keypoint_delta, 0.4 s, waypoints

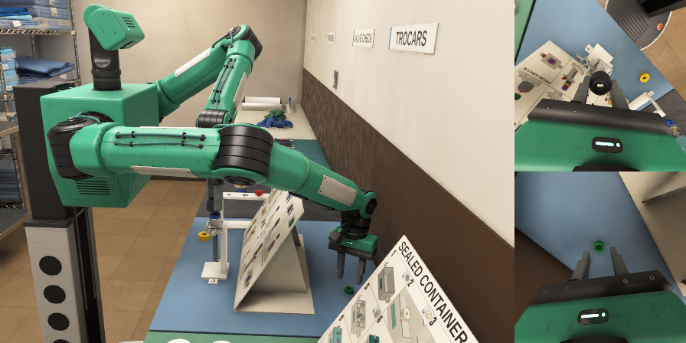R 252 577 926, 1 100 0, -85 1 52, 39. L -103 415 1006, -1 100 0, -47 -1 88, 38. Base. Camera 623, 1 31 95, 100 -2 0

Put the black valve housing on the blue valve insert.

R501518496 L503518502505501491495501509 B500500500
